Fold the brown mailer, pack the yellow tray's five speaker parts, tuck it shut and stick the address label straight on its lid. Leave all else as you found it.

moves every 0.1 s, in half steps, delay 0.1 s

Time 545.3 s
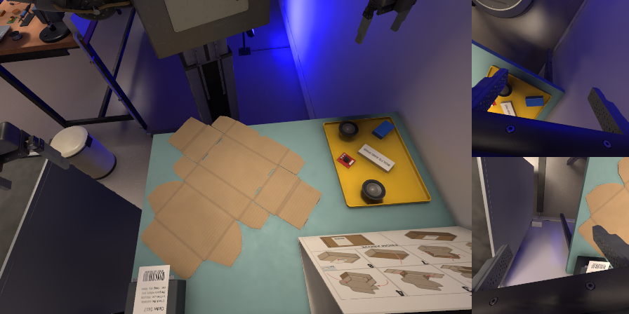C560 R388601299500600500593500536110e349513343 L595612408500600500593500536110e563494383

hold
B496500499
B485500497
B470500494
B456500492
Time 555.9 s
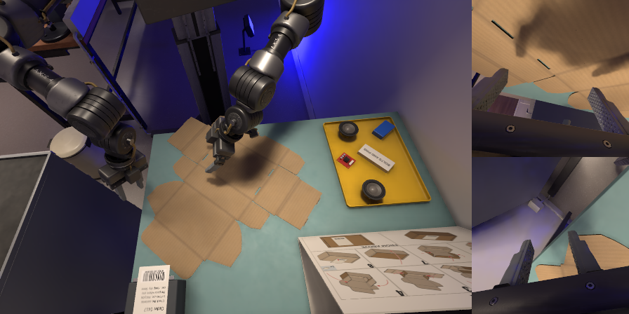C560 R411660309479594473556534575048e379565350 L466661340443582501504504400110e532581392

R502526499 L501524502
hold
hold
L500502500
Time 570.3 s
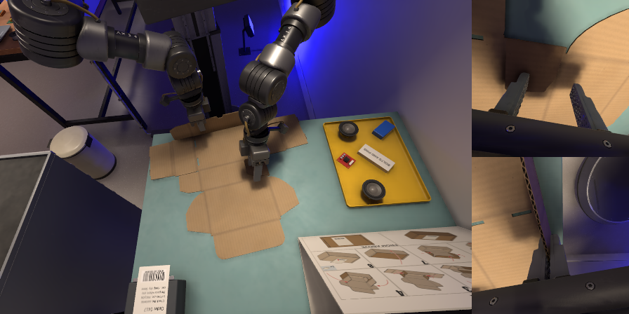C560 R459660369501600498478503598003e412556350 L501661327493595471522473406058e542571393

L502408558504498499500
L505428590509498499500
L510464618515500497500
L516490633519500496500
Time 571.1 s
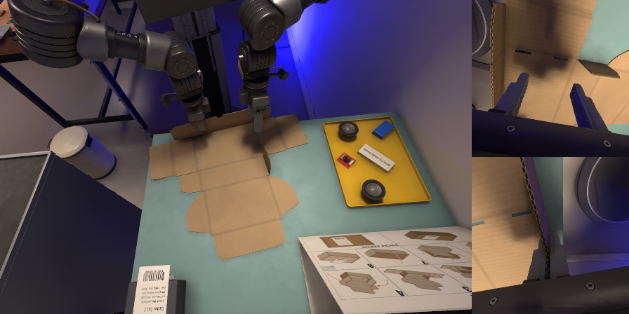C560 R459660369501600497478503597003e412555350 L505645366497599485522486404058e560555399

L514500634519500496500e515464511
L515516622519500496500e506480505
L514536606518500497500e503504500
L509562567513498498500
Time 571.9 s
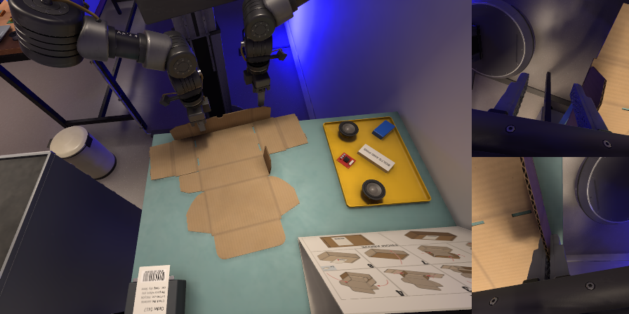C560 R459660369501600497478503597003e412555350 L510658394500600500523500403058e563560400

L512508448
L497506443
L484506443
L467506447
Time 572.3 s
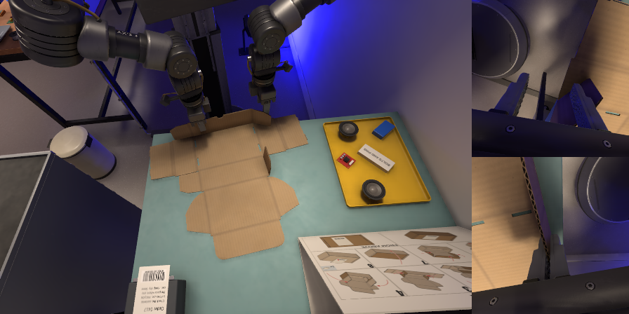C560 R459660369501600497478503598003e412555350 L512659384500600500523500403058e561561399

L456506455
L448504468e443500474
L445504480
L440502496
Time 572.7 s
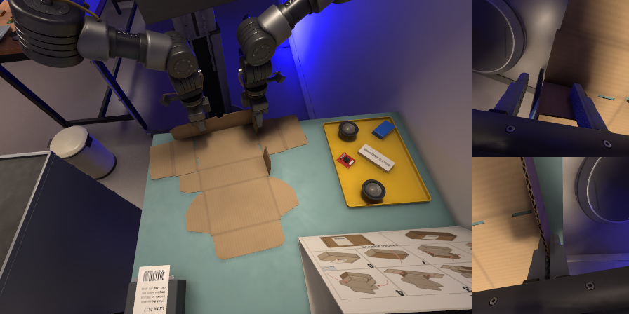C560 R459660369501600497478503598003e412555350 L503660376500600500523500403058e551561395

L443502506
L463500507
hold
hold
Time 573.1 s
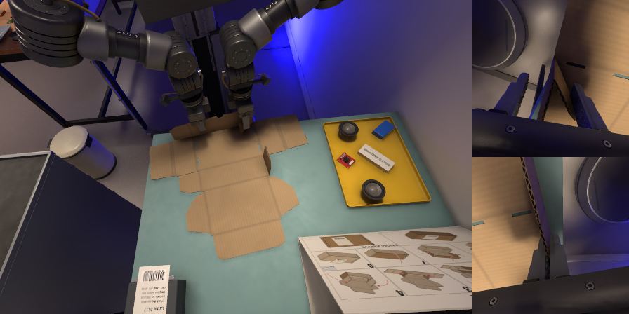C560 R459660369501600497478503597003e413555350 L494661376500600500523500403058e545562393

L500498500
hold
hold
L500500500500500500460
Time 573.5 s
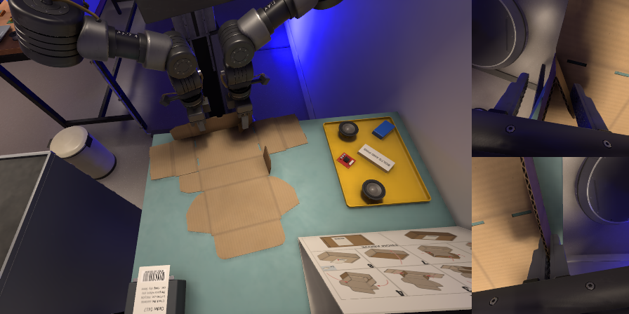C560 R459660369501600497478503597003e412555350 L494661376500600500523500403058e545562393

L500500500500500500460
L500500500500500500460
L500500500500500500460
L500500500500500500464
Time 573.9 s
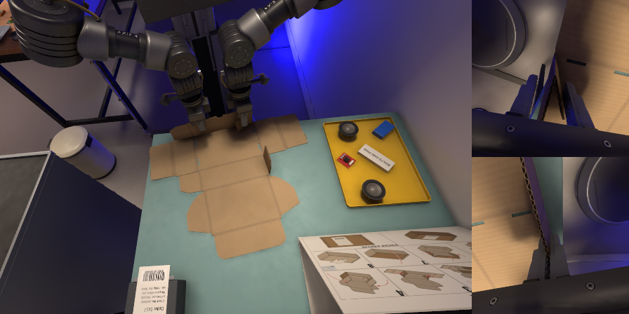C560 R459660369501600497478503597003e413555350 L494661376500600500523500403022e544562393

hold
hold
hold
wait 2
R500500500500500500500
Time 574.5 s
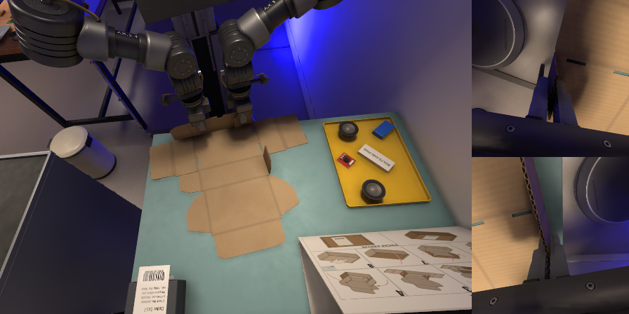C560 R459660369501600498478502598003e412555350 L494661376500600499523499403009e544562393

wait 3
R500500500500500500540
R500500500500500500540
R500500500500500500540
R500500500499500498540
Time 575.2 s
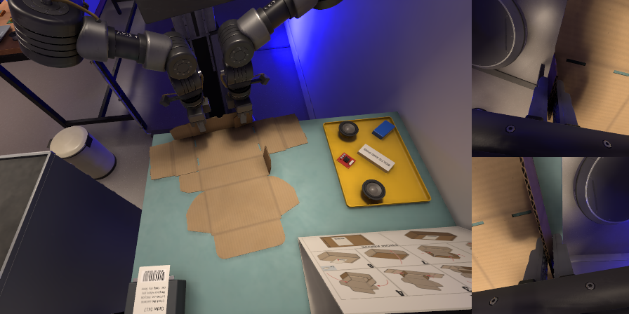C560 R459660369501600499478501598024e412555350 L494661376500600499523499403009e544562393

R500500500500500500534
hold
hold
hold
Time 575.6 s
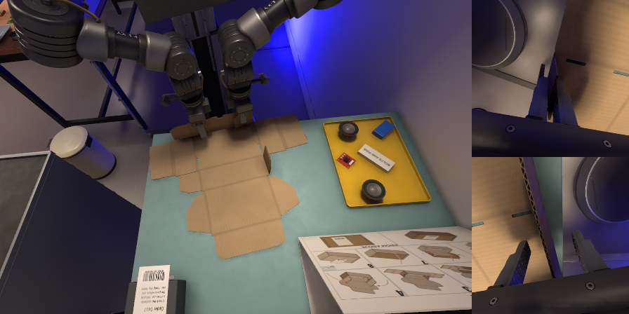C560 R459660369501600499478501598058e412555350 L494660376500600500523499403009e544562393

R490500497
R469500490
R445500480
R428500470503500500500
R421500461
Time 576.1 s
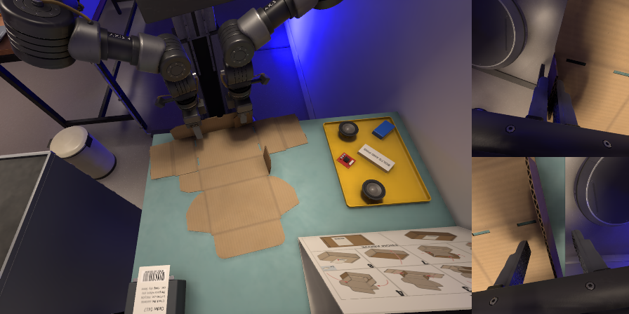C560 R452660366501600499478501598058e403555349 L494660376500600500523499403009e544562393

R425502450503500500500e420492498
R445502443e438488500
R476502441
R507500441
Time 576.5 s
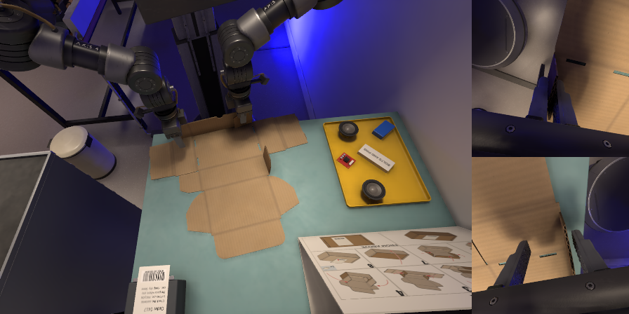C560 R440660358500600501478500598058e392554349 L494660376500600500523499403009e545562393

R532502445
R553500453
R566498468
R571498486
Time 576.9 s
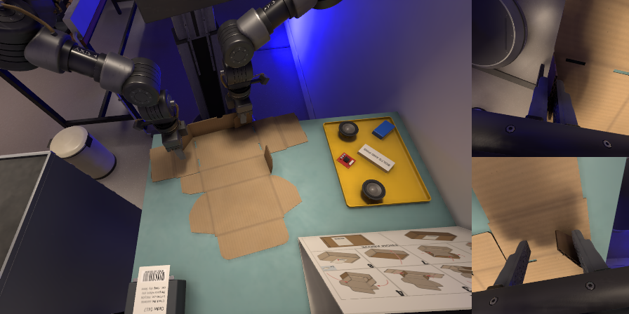C560 R445661346500600501478499598058e398554349 L494661376500600500524499403009e544562393

R571498506
R563500524e559504507
R552500539e549502507
R538500547e535498505
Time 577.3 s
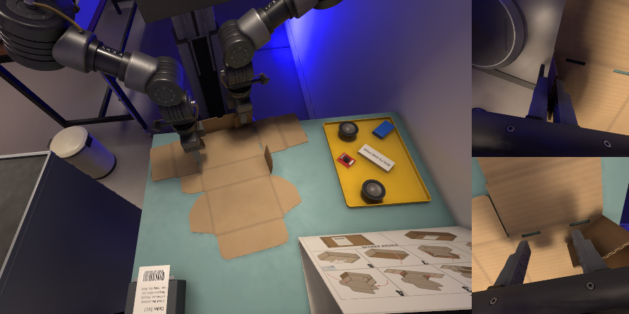C560 R458661348500600501478499597058e409555350 L494661376500600500524499403009e545562393

R524498547
R509500537 L498502501
R503500522
R502500499
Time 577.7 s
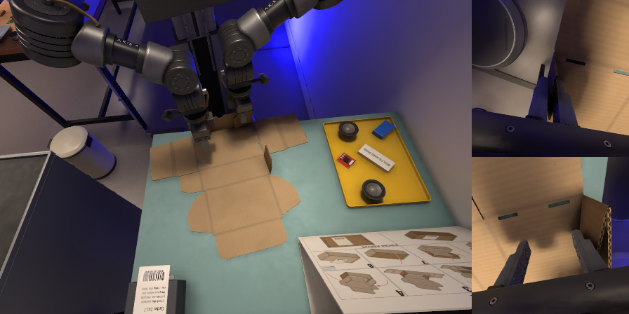C560 R463660356500600500478500598057e413556350 L494661376500600500523499403009e545562393

R505498469
R508494435499500498500 L502500499501500502500
R505486406498498494500 L503498500499500506500
R491478394496496483500 L503494500498500511500
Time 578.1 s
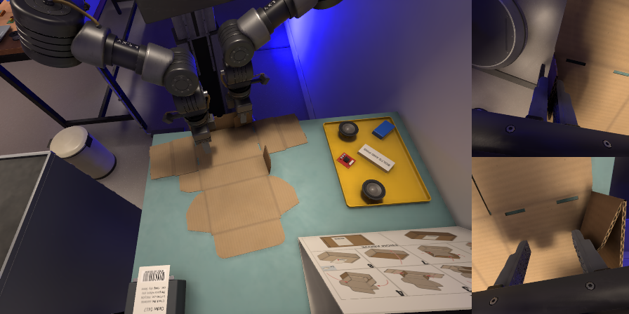C560 R464660348501600500478500597058e412555350 L494661376500600500523500403009e545562393

R467472398492494469500e396486488 L504492502498500514500
R448468412490492458500e351488490 L504492502497500517500
R435460419490490451500e332496501 L501490502497500517500
R435456419490490448500e331508514 L501490502497500517500
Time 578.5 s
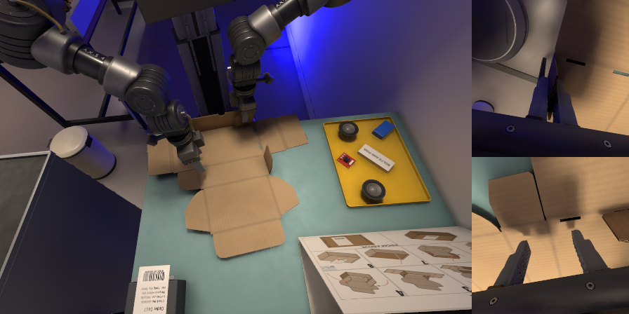C560 R457654329522597496474510596058e388553349 L495659376491600497523499403009e554562396

R436458420491490445500e342522526 L504492502499500516500
R441474427493490449500e373532529 L504494502499500513500
R450512443495492462500e420550522 L503496500
R463548462497494478500e465560513
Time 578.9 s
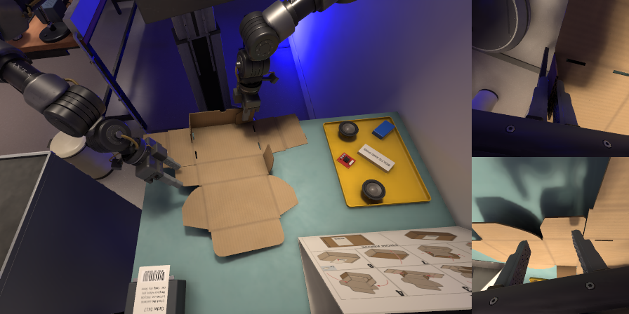C560 R445648315554584494473524593058e364559353 L496657376483598496523500403009e560563399

R482566481499498488500e495556503
R498556494
R504532499
hold
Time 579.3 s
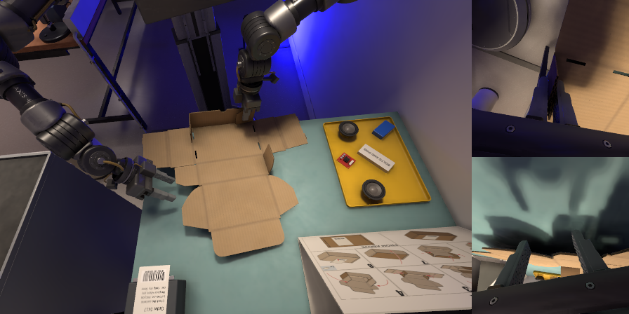C560 R442659311560580494473526593058e364567354 L496657376483598496523500403009e560563399

L500500500500500503500
hold
hold
R511500502
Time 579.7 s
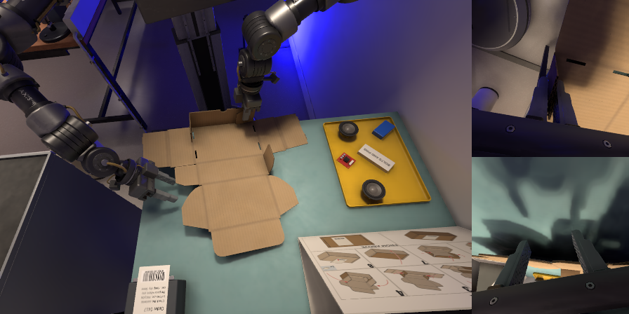C560 R442659311560580494474527593058e364567354 L496657376482598495523500403009e560563399

R523500505
R525494507499500496500 L498504501502500496500
R513488505501500492500 L497506502503500490500
R506490501501502492500 L494510499504500485500
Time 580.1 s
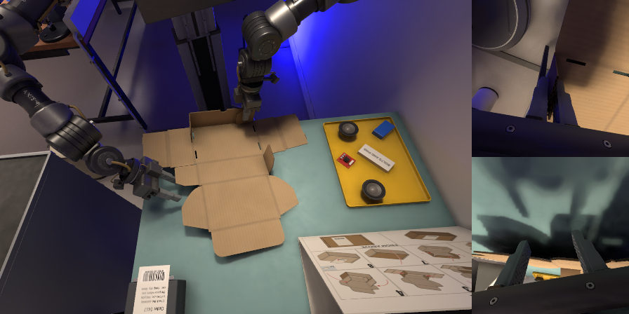C560 R446658312561579494474527593058e364568354 L496658376484599496523500403009e557563398

R508494501501504494500 L492510499506502481500
R517498503499506498500 L494512499506502481500
R525498504500508503500 L494510499504500482500
R536488513498508514500 L497508500504500488500
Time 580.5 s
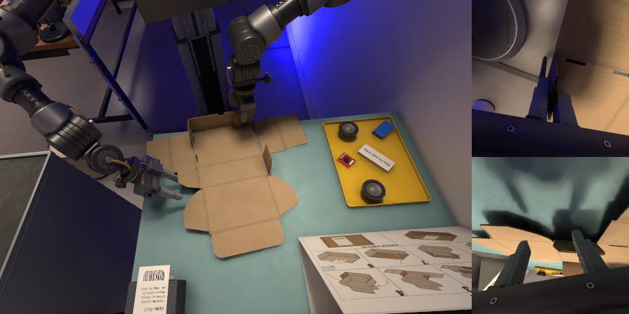C560 R448657312563577492478528594058e365569354 L494660376496600499523500403009e547563394

R549474521495508523500
R561470523492508530500
R567482521493510535500
R569500517493510535500e620466479
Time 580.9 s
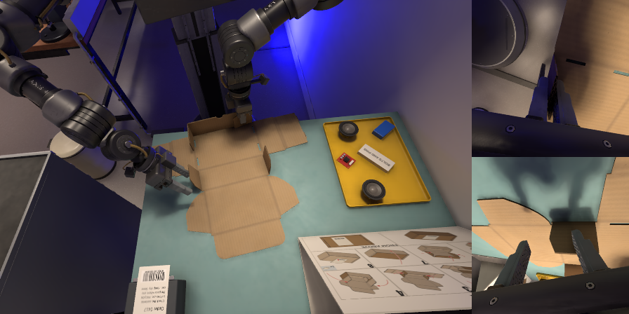C560 R457653315550585486479528594058e377561350 L494661376500600500523500403009e545563393

R565518515493510532500e627478486
R554534511492508530500e623496497
R544544510494508529500
R527544508495506523500
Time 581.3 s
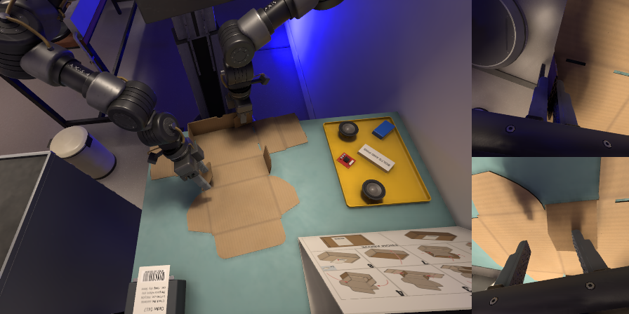C560 R469657318530593479479528594058e400560349 L494661376500600500523500403009e545563393

R518536504497506517500
R507522503
hold
R498480504498500501500
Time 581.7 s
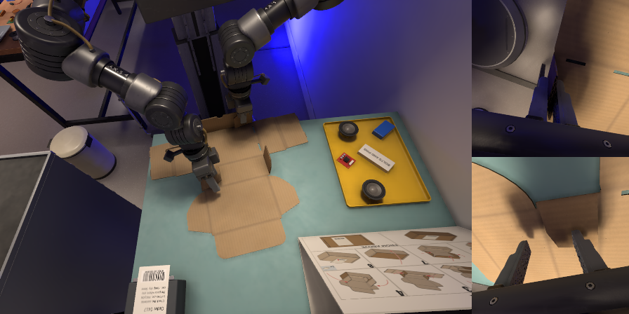C560 R472663319520595477479527594057e409563350 L494661376500600500523500403009e545563393

R495448506
R480420509503502505500 L500500500
R460412513508502511500e478424501
R439434514514504520500
